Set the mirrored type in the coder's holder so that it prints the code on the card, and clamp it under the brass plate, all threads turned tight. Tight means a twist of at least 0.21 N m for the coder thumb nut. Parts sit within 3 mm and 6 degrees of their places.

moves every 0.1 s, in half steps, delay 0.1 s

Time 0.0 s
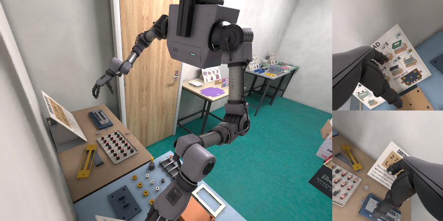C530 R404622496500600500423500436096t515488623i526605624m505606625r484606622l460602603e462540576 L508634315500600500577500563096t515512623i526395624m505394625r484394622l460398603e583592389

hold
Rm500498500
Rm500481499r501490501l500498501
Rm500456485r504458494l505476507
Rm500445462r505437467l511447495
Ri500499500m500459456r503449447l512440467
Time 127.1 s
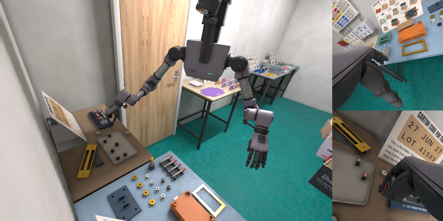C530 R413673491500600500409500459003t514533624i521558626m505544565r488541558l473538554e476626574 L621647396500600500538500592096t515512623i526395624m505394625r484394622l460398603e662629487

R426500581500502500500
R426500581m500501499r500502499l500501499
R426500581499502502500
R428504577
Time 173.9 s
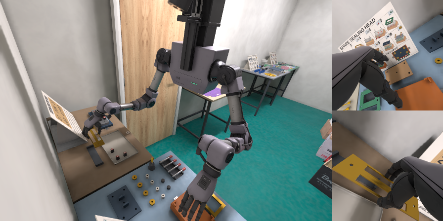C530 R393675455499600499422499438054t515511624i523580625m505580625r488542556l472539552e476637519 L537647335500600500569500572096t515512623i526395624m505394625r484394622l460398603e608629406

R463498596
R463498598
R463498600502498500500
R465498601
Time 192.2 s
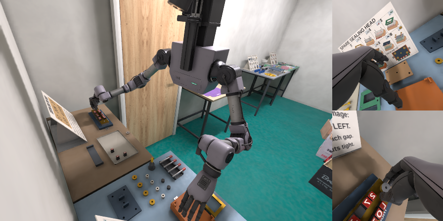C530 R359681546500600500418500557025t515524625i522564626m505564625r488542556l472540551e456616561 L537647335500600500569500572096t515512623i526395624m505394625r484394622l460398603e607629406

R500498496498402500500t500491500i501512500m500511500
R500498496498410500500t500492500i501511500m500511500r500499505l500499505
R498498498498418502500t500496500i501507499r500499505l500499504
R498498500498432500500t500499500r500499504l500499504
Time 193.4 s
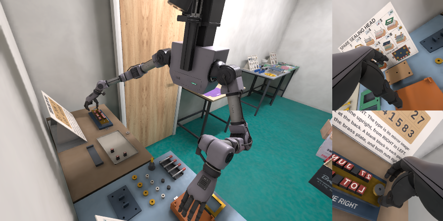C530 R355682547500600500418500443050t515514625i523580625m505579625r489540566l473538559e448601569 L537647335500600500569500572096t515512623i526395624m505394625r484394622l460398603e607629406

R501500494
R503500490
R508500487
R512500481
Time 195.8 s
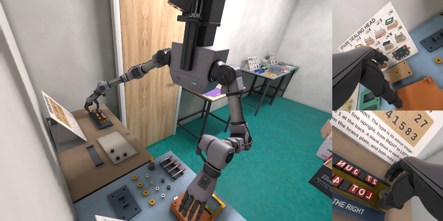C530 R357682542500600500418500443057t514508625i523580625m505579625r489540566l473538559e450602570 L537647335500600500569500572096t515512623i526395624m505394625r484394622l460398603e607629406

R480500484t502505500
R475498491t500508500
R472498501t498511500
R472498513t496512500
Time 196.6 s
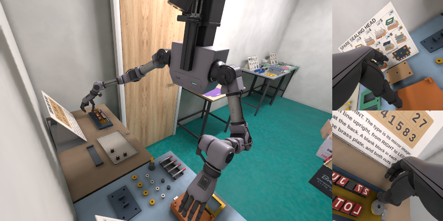C530 R350681541500600500417500444041t519523624i523580625m505579625r489540566l473538559e445605561 L536647335500600500569500572096t515512623i526395624m505394625r484394622l460398603e607629406

R522504521t495491501
R527504513t497488501
R530504499t500487501
R527504489t503489501
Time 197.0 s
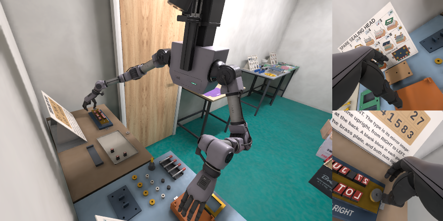C530 R353681545500600500418500443043t509521623i523580625m505579625r489540566l473538559e447602566 L536647335500600500569500572096t515512623i526395624m505394625r484394622l460398603e607629406

R519502478t505492501
R509500475t506497501
R499500476t505500500
R488500479t504504500
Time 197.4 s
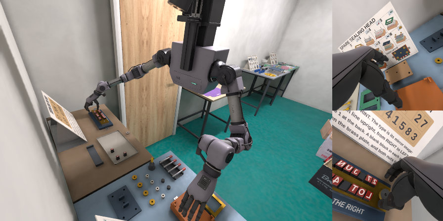C530 R357682542500600500418500443057t513507624i523580625m505579625r489540566l473538559e450602570 L537647335500600500569500572096t515512623i526395624m505394625r484394622l460398603e608629406

R480500484t502505500
R475498491t501508500
R472498501t499510500
R472498513t496512500
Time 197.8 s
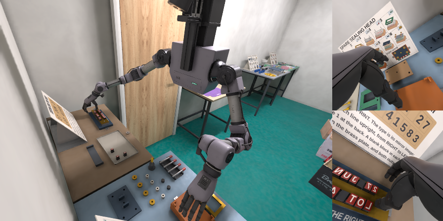C530 R354682538501600500417500444059t519505624i523580625m505579625r489540566l473538559e448605565 L537647335500600500569500572096t515512623i526395624m505394625r484394622l460398603e607629406

R479496524t495511500
R486496535t492510500
R498500538t491503500
R513504530t490496500
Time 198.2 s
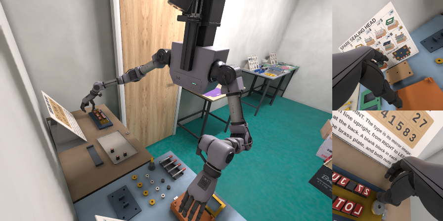C530 R350681541500600500417500444042t521523624i523580625m505579625r489540566l473538559e445605561 L537647335500600500569500572096t515512623i526395624m505394625r484394622l460398603e608629406

R524504523t491492500
R528504515t494489500
R521504506t499487501
Rt501488501
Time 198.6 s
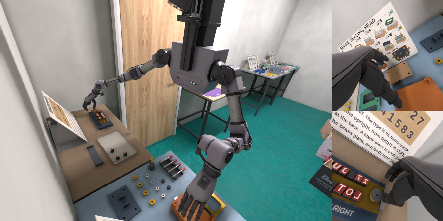C530 R353681545500600500418500443042t509523623i523580625m505579625r489540566l473538559e447603566 L536647335500600500569500572096t515512623i526395624m505394625r484394622l460398603e607629406

Rt504491501
Rt504495500
R502500500t505498500
R510500497t503503500
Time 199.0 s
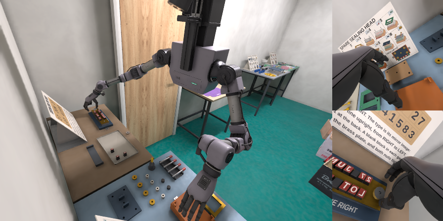C530 R354682545500600500418500443055t512510624i523580625m505579625r489540566l473538559e448602567 L537647335500600500569500572096t515512623i526395624m505394625r484394622l460398603e607629406

R517500490t502505500
R514500479t502506500
R507500475
R497500473t502505500
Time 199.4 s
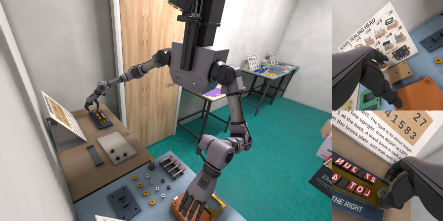C530 R357682543500600500418500443053t514511624i523580625m505579625r489540566l473538559e450602570 L537647335500600500569500572096t515512623i526395624m505394625r484394622l460398603e607629406

R487500476t502507500
R478498481t502509500
R471498489t501510500
R470498501t498511500
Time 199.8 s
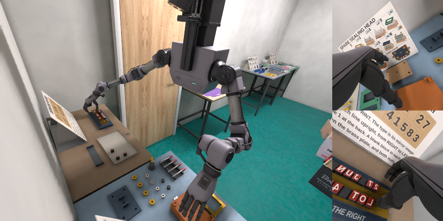C530 R355682539501600500418500443056t518509624i523580625m505579625r489540566l473538559e449604567 L537647335500600500569500572096t515512623i526395624m505394625r484394622l460398603e607629406

R472496513t496509500
R481496524t493507499
R491498529t493501499
R503502530t494496500
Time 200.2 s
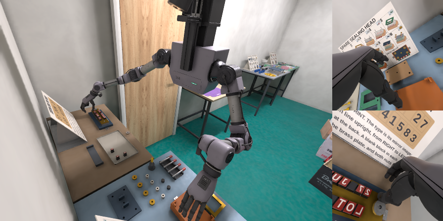C530 R350682540500600500417500444041t518523624i523580625m505579625r489540566l473538559e445605561 L537647335500600500569500572096t515512623i526395624m505394625r484394622l460398603e607629406

R511502525t496493501
R520502518t497490501
R527504511t499489501
R530504499t502488501
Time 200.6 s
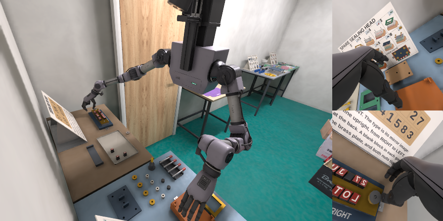C530 R351681545500600500418500443042t511523624i523580625m505579625r489540566l473538559e446603565 L536647335500600500569500572096t515512623i526395624m505394625r484394622l460398603e607629406

R528504487t504490501
R521502478t505493500
R509500475t504498500
R497498473t503501500
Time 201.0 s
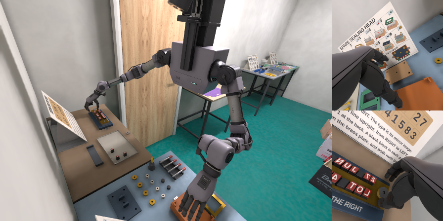C530 R357682543500600500418500443055t513509625i523580625m505579625r489540566l473538559e450602570 L537647335500600500569500572096t515512623i526395624m505394625r484394622l460398603e607629406

R489500477t502504500
R480500484t501506500
R473498493t500508500
R472498503t498509500
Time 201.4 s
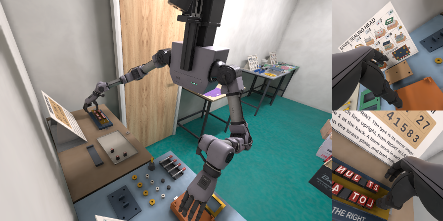C530 R356682539500600500418500443057t517508624i523580625m505579625r489540566l473538559e449605566 L537647335500600500569500572096t515512623i526395624m505394625r484394622l460398603e607629406

R472498513t496510499
R479496524t494510499
R486498535t488508499
R500498536
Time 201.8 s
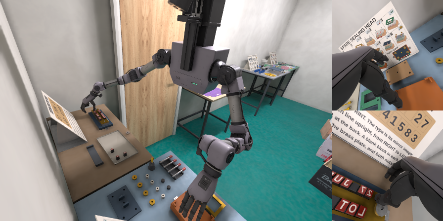C530 R351682539501600499417500444046t522519624i523580625m505579625r489540566l473538559e445605561 L537647334500600500569500572096t515512623i526395624m505394625r484394622l460398603e608629406

R511500529t491495501
R510494521t495492501
R504486515500500500500t497489501
R505482507500510500500t500491501
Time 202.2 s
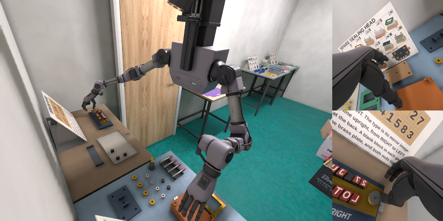C530 R351681545500600500417500443043t511522624i523580625m505579625r489540566l473538559e445603564 L537647335500600500569500572096t515512623i526395624m505394625r484394622l460398603e607629406

R511484505500522500500t504496501
R518490502500528500500t505499500
R520496502500532500500
R518500500500532500500
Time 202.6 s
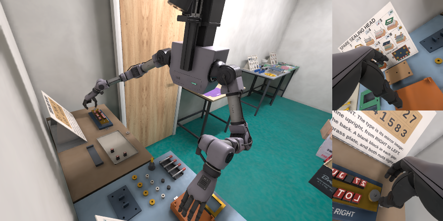C530 R353678546500600500411500455051t513513625i523580625m505579625r489540566l473538559e449600571 L537647335500600500569500572096t515512623i526395624m505394625r484394622l460398603e607629406

R518502500498532500500
R520504500498534500500
R518508502500534500500
R514518502500526500500
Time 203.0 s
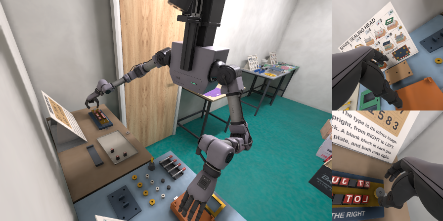C530 R357678546500600500403500474051t515514624i523580625m505579625r489540566l473538559e454601575 L537647335500600500569500572096t515512623i526395624m505394625r484394622l460398603e607629406

R510526501500520500500
R506518499
R502508500
hold
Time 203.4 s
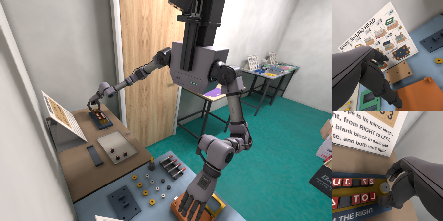C530 R360682546500600500400500492051t515514624i523580625m505579625r489540566l473538559e457605574 L537647335500600500569500572096t515512623i526395624m505394625r484394622l460398603e607629406

hold
Rt500502500i500498500m500498500
Rt500505500i500495500m500495500
Rm500495500
Rt500505500i500495500m500495500
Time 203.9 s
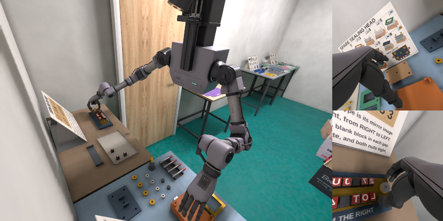C530 R360682546500600500400500492047t515516624i523578625m505577625r489540566l473538559e457606574 L537647335500600500569500572096t515512623i526395624m505394625r484394622l460398603e607629406

Rt500504500i500496500m500495500
Rt500504500i500496500m500495500
Rt500503500i500496500m500495500
Rt500503500i500496500m500495500
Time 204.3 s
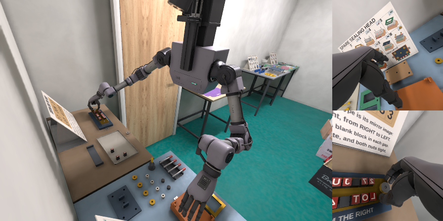C530 R359682546500600500400500492035t515521624i523572625m505570625r489540566l473538559e457606574 L537647335500600500569500572096t515512623i526395624m505394625r484394622l460398603e607629406

Rt500504500i500496500m500495500
Ri500496500m500495500
Rt500504500i500496500m500495500
Rt500499500i500496500m500495500
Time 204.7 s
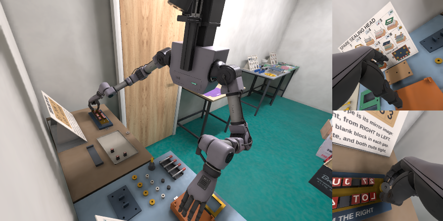C530 R360682546500600500400500492026t515524624i522567625m505564626r489540566l473538559e457606574 L537647335500600500569500572096t515512623i526395624m505394625r484394622l460398603e607629406

Ri500496500m500494500
Ri500495500m500500499
Ri500495500
Rt500506499i500498499m500495498
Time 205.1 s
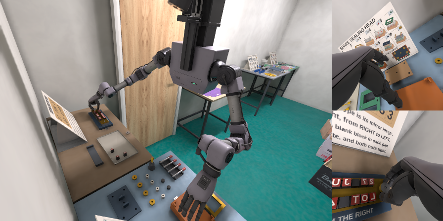C530 R359682546500600500400500492024t515523624i522563625m505561626r489540566l473538559e457606574 L537647335500600500569500572096t515512623i526395624m505394625r484394622l460398603e607629406

Rt501515497i500494498m500490497r500500498l500500498
Rr500500497
R502500500500506500500t501516496i499492497m500491496l500500497
R502500500500536500500t502518495i499491497m500489496r500500497
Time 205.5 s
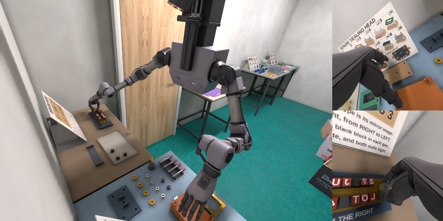C530 R359682546500600500400500492021t515525624i522562625m505560625r489540564l473538557e457606574 L537647335500600500569500572096t515512623i526395624m505394625r484394622l460398603e607629406

R502500500500566500500t502519494m500489495r500500497l500500498
R502500500500584500500t502522493i499489496m500487494l500500498
R500500500500586500500t502524492i499488495m500485493r500500497l500500498
R500500500500588500500t502527491i499486495m500484492l500501498
